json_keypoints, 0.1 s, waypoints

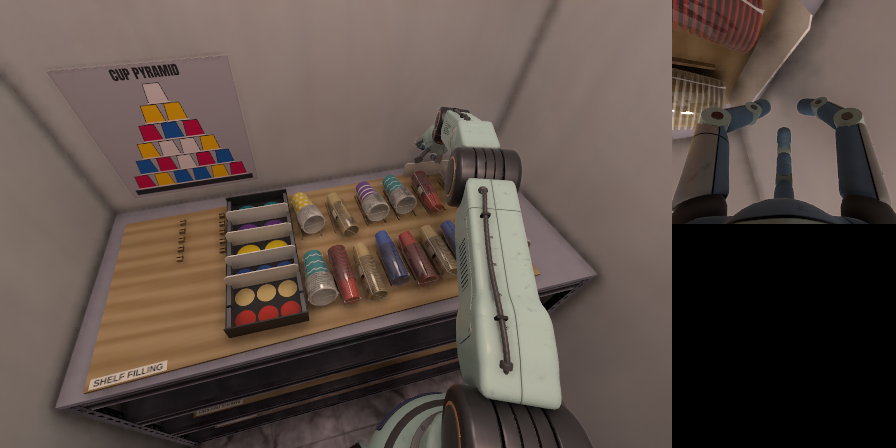R 697 -496 123, 53 -36 -77, 80 -9 59, 36, tips 0 -26 146, 23 13 147, -22 13 146. Base. Camera 40 177 737, 59 -28 -75, -43 -90 0
{"arm": {"points": [633.7, -452.6, 214.6, 674.8, -493.3, 105.8, 719.7, -498.5, 139.2], "thumb": [0.0, -26.2, 146.2], "index": [22.8, 12.9, 146.5], "middle": [-22.4, 13.0, 146.3]}, "base": [0.0, 0.0, 0.000]}

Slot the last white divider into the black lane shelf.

{"arm": {"points": [632.3, -457.4, 175.4, 673.6, -498.3, 66.8, 718.5, -503.4, 100.3], "thumb": [0.0, -27.0, 146.2], "index": [22.4, 12.8, 146.6], "middle": [-22.0, 12.7, 146.4]}, "base": [-0.1, -0.4, 0.000]}
